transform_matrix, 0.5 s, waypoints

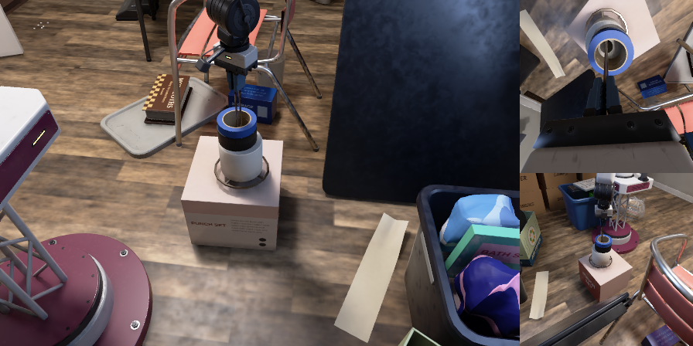R 501 437 591, 0 0 -100, -90 45 0, 6. Camera 665 -369 1125, -9 68 -73, 99 13 0
matrix: -0.446 -0.895 0.003 0.501 -0.895 0.446 0.001 0.437 -0.003 -0.002 -1.000 0.591; gripper: 0.006

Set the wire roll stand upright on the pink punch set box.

matrix: -0.444 -0.896 0.005 0.477 -0.896 0.444 -0.002 0.463 -0.001 -0.006 -1.000 0.592; gripper: 0.000
